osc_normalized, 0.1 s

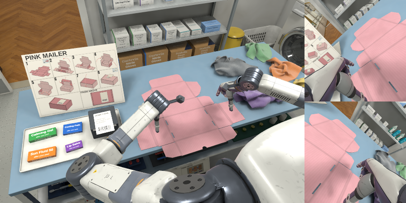R 549 -252 67, -12 0 -99, 99 -1 -12, 71, tips 15 -12 123, 15 105 124, 6 43 74, -10 40 66, -22 39 60. L 550 118 66, -12 0 -99, -99 1 12, 71, tips 15 12 123, 15 -105 124, 6 -44 74, -10 -40 66, -22 -39 60. Base. Camera -1 325 833, 64 -23 -74, -33 -94 1

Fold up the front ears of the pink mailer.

[-0.038, 0.007, -0.005, 0.006, -0.022, 0.101, -0.11, 0.000, 0.033, 0.001, 0.000, -0.033, 0.002, 0.000, 0.000, 0.000, 0.000, 0.000, 0.000, 0.000, 0.000, 0.000, -0.036, -0.008, -0.009, -0.010, -0.023, -0.101, -0.11, 0.000, -0.032, 0.001, 0.000, 0.037, -0.005, 0.000, 0.000, 0.000, 0.000, 0.000, 0.000, 0.000, 0.000, 0.000, 0.000, 0.000, 0.000]
